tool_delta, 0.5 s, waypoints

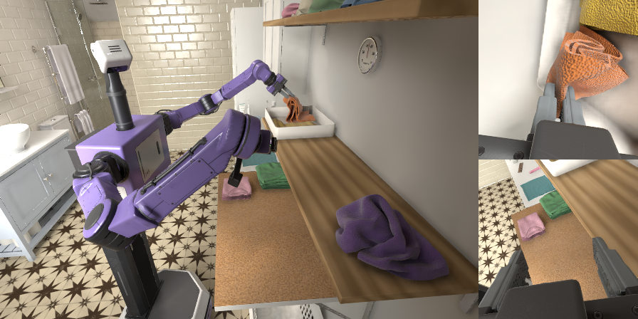R 36 271 581, 22 50 84, 97 0 -25, 80. L 248 312 1237, 76 65 4, -64 76 -4, 10. Base. Camera 1647, -2 47 88, 100 3 0

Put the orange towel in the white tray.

R500500500500500500500 L500551496471500500497 B500500500
